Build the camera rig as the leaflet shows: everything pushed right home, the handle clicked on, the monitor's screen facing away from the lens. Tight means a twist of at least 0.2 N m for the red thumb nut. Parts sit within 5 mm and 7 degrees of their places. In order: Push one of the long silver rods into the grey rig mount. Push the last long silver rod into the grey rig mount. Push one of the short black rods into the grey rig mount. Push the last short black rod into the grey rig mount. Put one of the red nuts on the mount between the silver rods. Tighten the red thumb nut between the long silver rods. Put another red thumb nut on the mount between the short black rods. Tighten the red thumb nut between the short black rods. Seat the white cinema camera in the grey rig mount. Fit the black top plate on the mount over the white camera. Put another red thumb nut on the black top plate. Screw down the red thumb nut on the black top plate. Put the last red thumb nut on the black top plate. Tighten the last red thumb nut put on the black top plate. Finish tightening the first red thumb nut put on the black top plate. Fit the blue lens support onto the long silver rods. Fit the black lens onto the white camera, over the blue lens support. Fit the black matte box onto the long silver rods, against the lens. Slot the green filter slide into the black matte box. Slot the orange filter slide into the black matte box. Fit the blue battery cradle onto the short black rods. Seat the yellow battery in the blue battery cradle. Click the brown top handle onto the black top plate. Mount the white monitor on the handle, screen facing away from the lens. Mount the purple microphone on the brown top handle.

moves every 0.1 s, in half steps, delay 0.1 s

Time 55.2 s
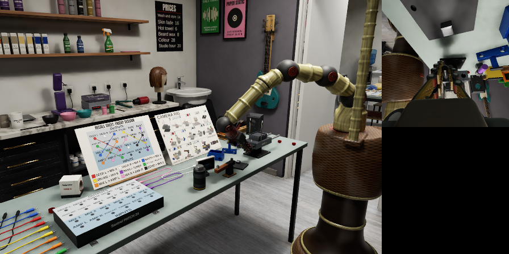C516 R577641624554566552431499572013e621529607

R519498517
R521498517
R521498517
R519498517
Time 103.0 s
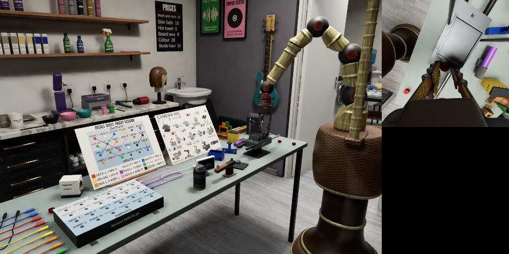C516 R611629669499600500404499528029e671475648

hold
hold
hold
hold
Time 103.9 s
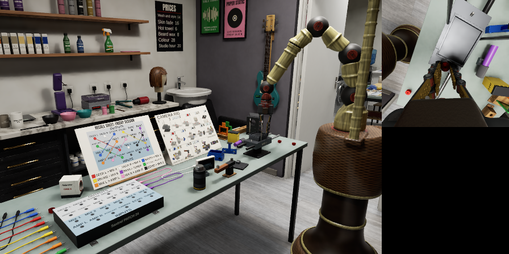C516 R612629669499600500407499536023e671475648

R502496499500532500500
R502496499500532500500
R502496499501530502500
R502496499501522502500
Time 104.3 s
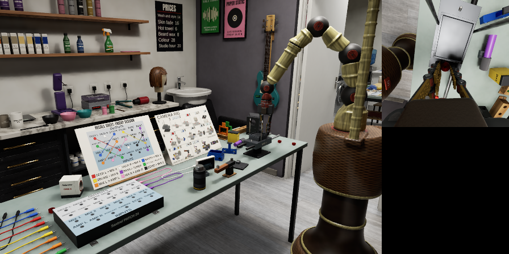C516 R612629669499600500415500552024e671475648

hold
R501496502
hold
R501496502500502500510
R501496502500502500506
hold
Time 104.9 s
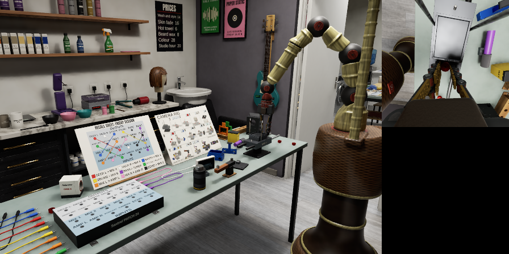C516 R612629669499600500418499557024e671475648

hold
hold
hold
hold
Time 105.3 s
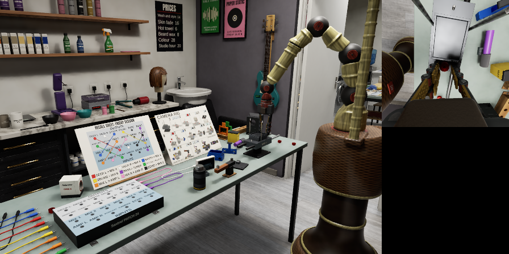C516 R612629669499600500419499558031e671475648

hold
hold
R504490499
R504480499
R504466499
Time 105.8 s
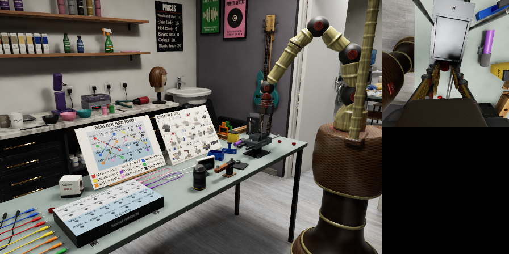C516 R612629669499600500419499558031e672474648

R502452499500500500516
R494438500
R483428499
R470422498500504500500
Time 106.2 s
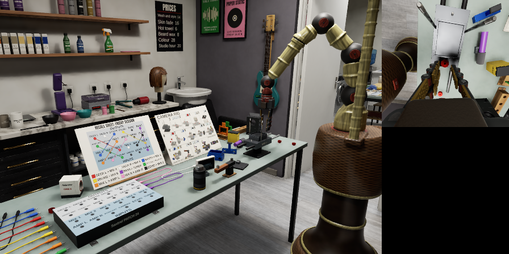C516 R611619669499600500419499558031e678470645

R460420499500506500500
R449420498500506500500
R441424498500506500500
R433434498500506500500
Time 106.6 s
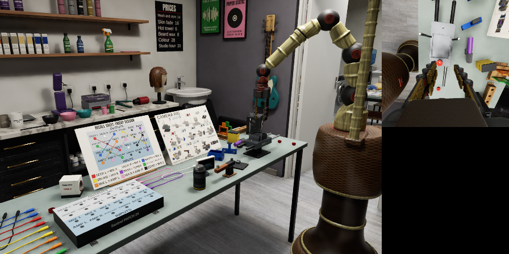C516 R602603668499600501421499561047e682467643

R425450499498506501500
R416472499498508501500
R410490499500508500500
R410510497501508502500
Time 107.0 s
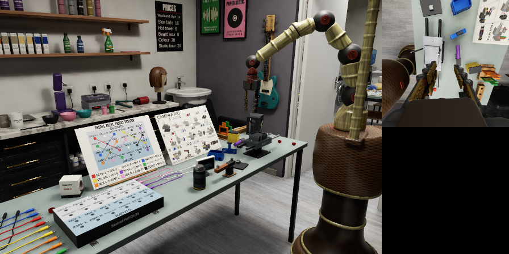C516 R585592668499600500424499565047e674469643

R414526497501506502500
R421542500501506502500
R427554500501508502500
R441566498499508502500
